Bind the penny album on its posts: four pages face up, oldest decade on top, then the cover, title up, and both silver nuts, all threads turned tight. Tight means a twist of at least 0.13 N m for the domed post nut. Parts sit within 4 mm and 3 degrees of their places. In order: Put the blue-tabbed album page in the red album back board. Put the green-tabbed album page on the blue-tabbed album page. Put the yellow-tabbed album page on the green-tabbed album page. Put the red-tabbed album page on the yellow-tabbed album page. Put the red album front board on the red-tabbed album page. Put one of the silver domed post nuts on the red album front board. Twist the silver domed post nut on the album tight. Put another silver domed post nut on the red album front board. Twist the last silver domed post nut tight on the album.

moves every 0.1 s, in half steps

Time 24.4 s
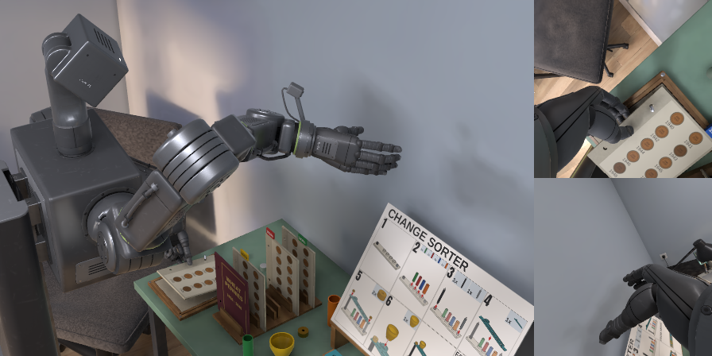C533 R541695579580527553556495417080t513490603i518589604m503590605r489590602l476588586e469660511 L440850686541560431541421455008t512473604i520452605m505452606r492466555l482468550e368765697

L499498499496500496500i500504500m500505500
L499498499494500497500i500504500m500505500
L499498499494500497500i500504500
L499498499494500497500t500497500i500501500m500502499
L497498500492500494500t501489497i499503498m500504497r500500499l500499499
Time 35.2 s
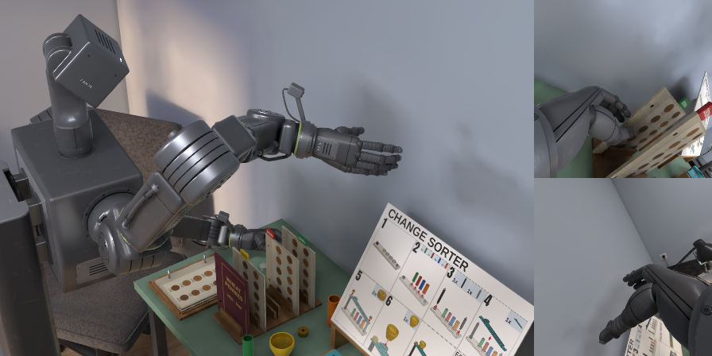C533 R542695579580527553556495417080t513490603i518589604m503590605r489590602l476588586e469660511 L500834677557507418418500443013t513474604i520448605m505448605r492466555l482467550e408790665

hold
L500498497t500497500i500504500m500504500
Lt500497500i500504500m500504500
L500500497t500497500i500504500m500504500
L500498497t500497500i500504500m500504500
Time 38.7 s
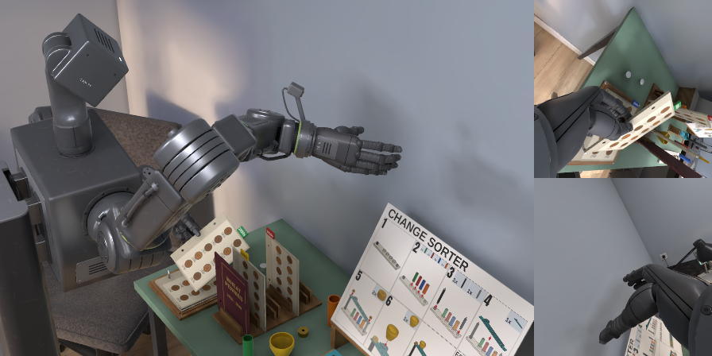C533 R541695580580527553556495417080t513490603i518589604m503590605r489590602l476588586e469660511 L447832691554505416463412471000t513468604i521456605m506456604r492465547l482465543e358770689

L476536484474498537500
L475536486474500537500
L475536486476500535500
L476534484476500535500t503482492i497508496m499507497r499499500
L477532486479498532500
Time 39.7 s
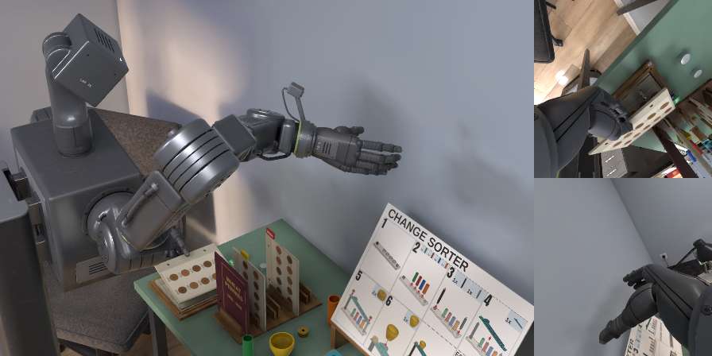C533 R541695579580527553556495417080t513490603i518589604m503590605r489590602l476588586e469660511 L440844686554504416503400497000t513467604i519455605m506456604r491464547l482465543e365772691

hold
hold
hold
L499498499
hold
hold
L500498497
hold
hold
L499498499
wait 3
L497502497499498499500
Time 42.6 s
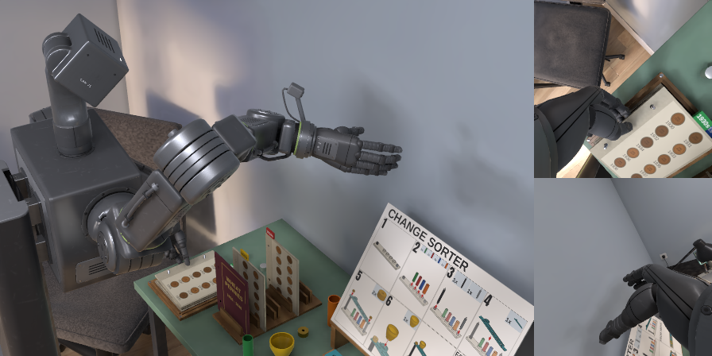C533 R542695579580527553556495417080t513490603i518589604m503590605r489590602l476588586e469660511 L439850687542566438536425445002t513468604i521453606m506453606r491464547l482465543e365761699

L490498510516500510500t501501500i500499500m501498500
L494498508513500510500t500498499m500499499
L497500506510500507500t500499499i500499499m500499499
L500500503507500504500i500498500m500498500r500501501l500500501
L506502500t500502501m500498500r500501504l500501503
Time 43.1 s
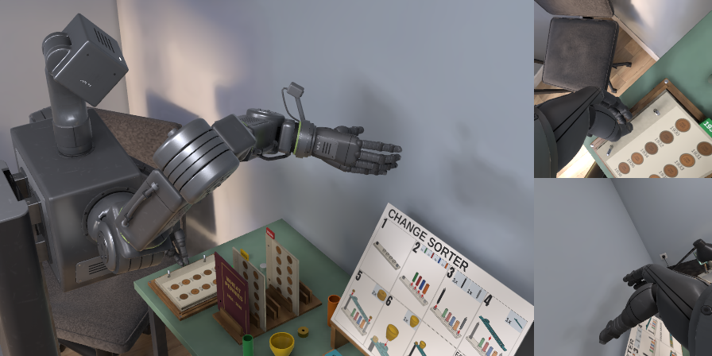C533 R541695580580527553556495417080t513490603i518589604m503590605r489590602l476588586e469660511 L438850689538573443540432439004t513468603i521451606m506451606r491465548l481465543e366762699

L507504499t499502501i499499500r500501503
Lm499500500r500501506l501502504
L501502499l500500503
Lt500501500r500501504
Lr500500502l500500501
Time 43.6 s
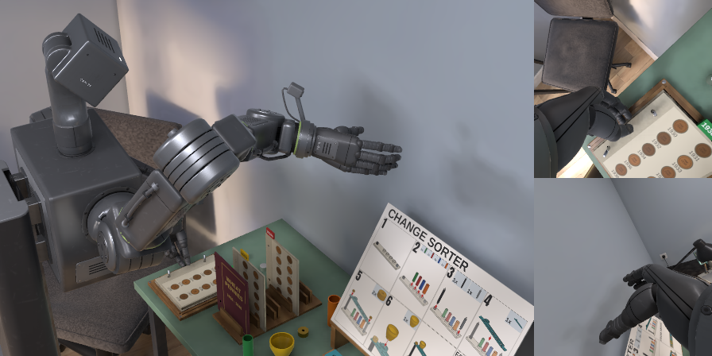C533 R541695579580527553556495417080t513490603i518589604m503590605r489590602l476588586e469660511 L439851689538573444540432439007t513470604i520451605m505450606r491466555l481466548e367763699

Ll501500501
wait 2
L497494500499500499500l500500501
L499488501494500497500
L497476503490500493500
L496468504487502487500t500501500
L497462500483504480500l501501500
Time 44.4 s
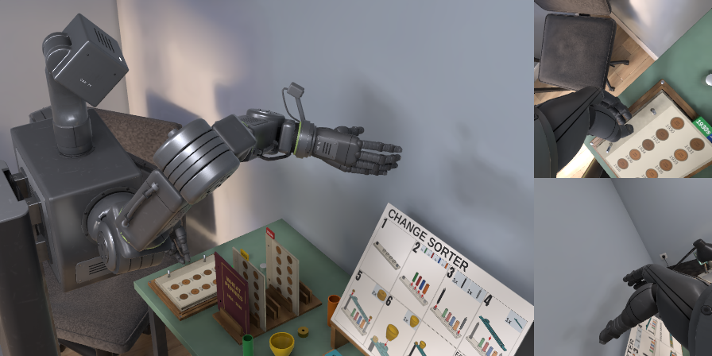C533 R541695579580527553556495417080t513490603i518589604m503590605r489590602l476588586e469660511 L439847689541569440537428442008t513471604i520451605m505451606r491466555l482466550e365760700

L500462497482504473500i500499500m500499500
L506464492480506466500t500501500
L510468490482506462500t500501500i500498500m500498500
L513470487482508459500t500501500
L511472486482508459500t500502500i500498500m500498500
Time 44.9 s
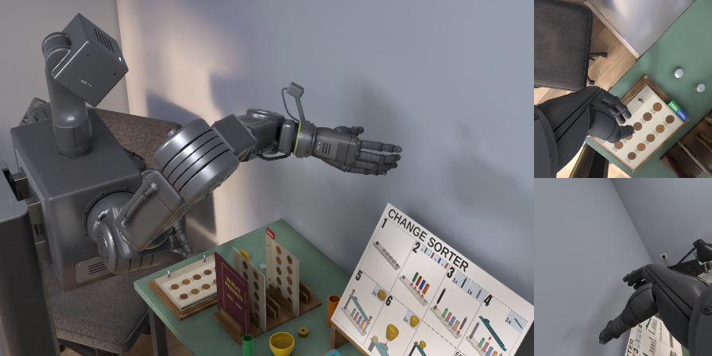C533 R541695579580527553556495417080t513490603i518589604m503590605r489590602l476588586e469660511 L441839687552548429515413452011t512472604i520449605m505449606r491466555l482467550e360754701

L513472484482508459500
L514472486482506459500t500502500
L514472486482506459500i500499500
L514474486483508460500t500501500i500499500m500499500
L514476483487508459500
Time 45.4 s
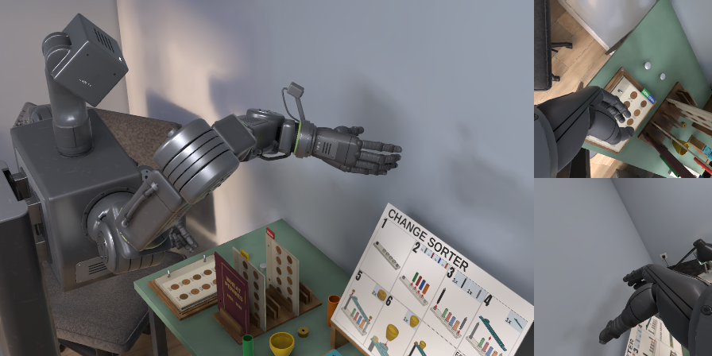C533 R541695579580527553556495417080t513490603i518589604m503590605r489590602l476588586e469660511 L444832684559520422485408465014t512474604i520447605m505447606r491466555l482467550e355756698

L518480482493508459500
L520488477503506460500
L523494475513506462500e492546460
L526500475521504462500e493546459
L527504473524504462500
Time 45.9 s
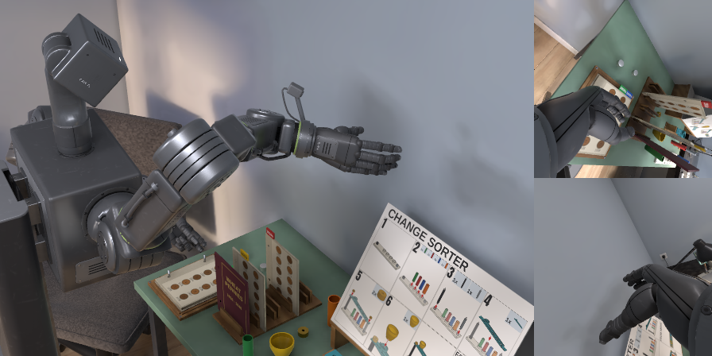C533 R541695579580527553556495417080t513490603i518589604m503590605r489590602l476588586e469660511 L449830679558506418456418463015t512474604i520447605m505447606r491466555l482467550e353767689

L528506472526502463500
L527506470526502463500
L527506470526502463500
L527506470526504463500
L527506473527504465500
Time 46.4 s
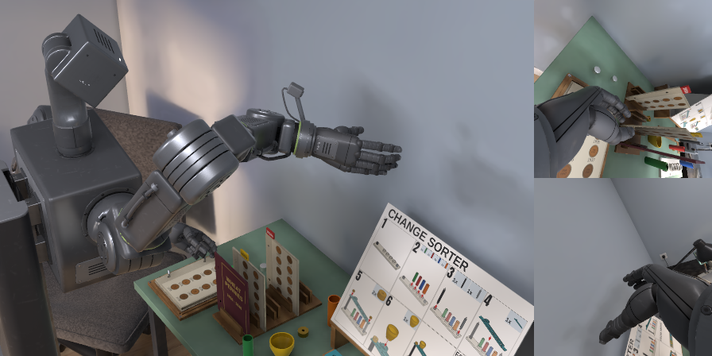C533 R541695579580527553556495417080t513490603i518589604m503590605r489590602l476588586e469660511 L455831674557505418435442451015t512474604i520447605m505447606r491466555l482467550e354779676

L528506472528502463500
L527506473528502463500
L527506470526502463500
L528506472526504463500
L528506472526504463500
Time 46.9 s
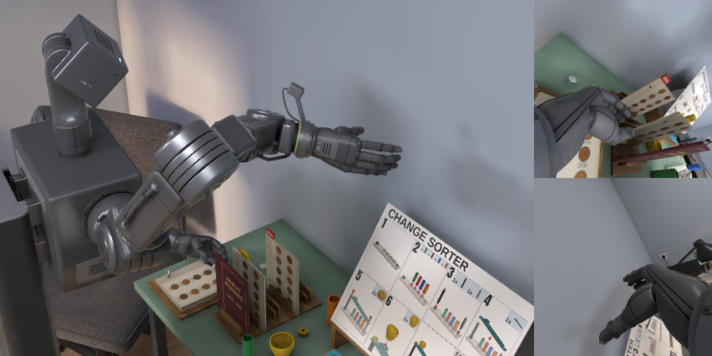C533 R541695579580527553556495417080t513490603i518589604m503590605r489590602l476588586e469660511 L462833668557506418422474444015t512474604i520447605m505447606r491466555l482467550e360790661

L526506475524504468500
L521504479520502472500
L514502483516502479500
L509500489511500486500
L503500494
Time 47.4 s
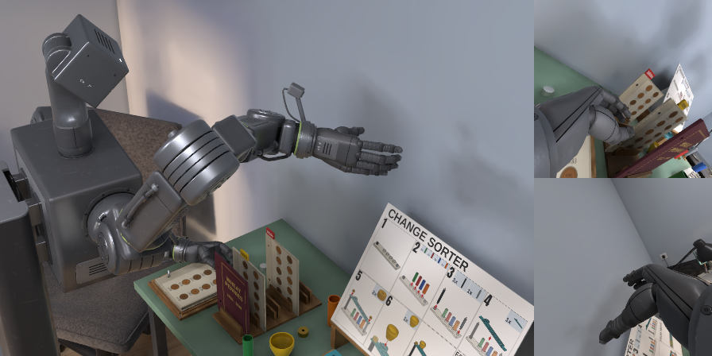C533 R542695579580527553556495417080t513490603i518589604m503590605r489590602l476588586e469660511 L467834663556507418418498443015t512474604i520447605m505447606r491466555l482467550e368794653

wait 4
L499500501
hold
hold
L497500500
hold
hold
L500500497
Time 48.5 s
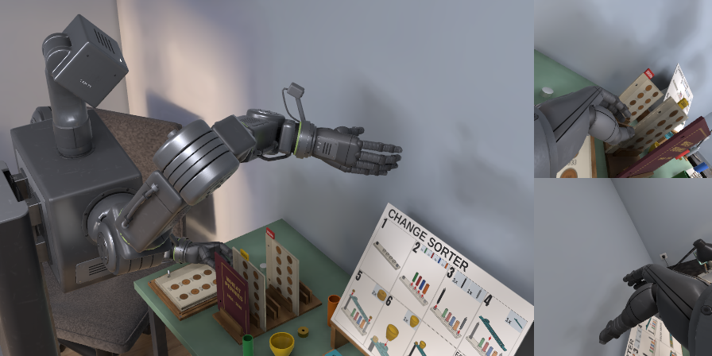C533 R542695579580527553556495417080t513490603i518589604m503590605r489590602l476588586e469660511 L467834663557507418418500443015t512474604i520447605m505447606r491466555l482467550e369795653

L504500493
L510500484
L514500477499500499500
L517500472e510502493
L517500472
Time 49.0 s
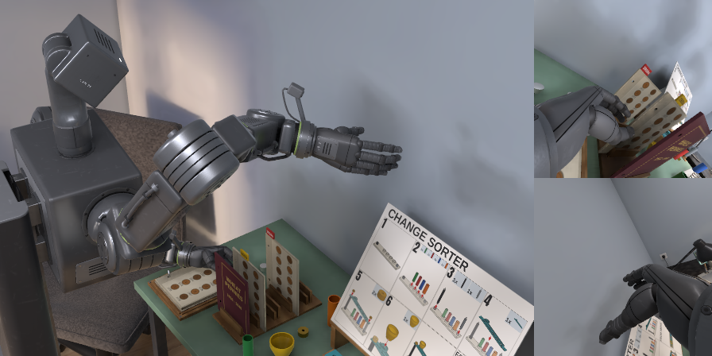C533 R542695579580527553556495417080t513490603i518589604m503590605r489590602l476588586e469660511 L470834659557507418418500443015t512474604i520447605m505447606r491466555l482467550e370795651

L514500477
L510500484t500497500i500503500m500504500
Lt500495500i500505500m500506500
L501500496i500505500
L500500497t500496500i500506500m500506499
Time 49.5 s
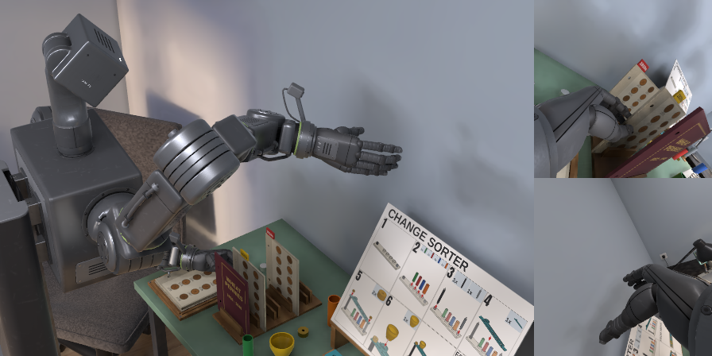C533 R542695579580527553556495417080t513490603i518589604m503590605r489590602l476588586e470660511 L472834657557507418418500443006t512470604i520451605m505452606r491466555l482467550e371795650

Lt500496500i500506500m500506499
Lt500496500i500506500m500505500
L499500499t500499500i499502500m500501500
L500500497t501492497i498503498m500503498r500500499
L500498497t502484493i498506496m499506495r500500497l500500498
